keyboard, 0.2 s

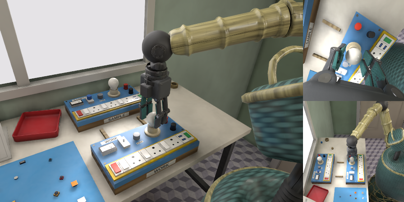R 27 397 556, 1 100 0, 73 0 -69, 52. Camera 509, 3 52 85, 100 -5 0

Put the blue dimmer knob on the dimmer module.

> r10
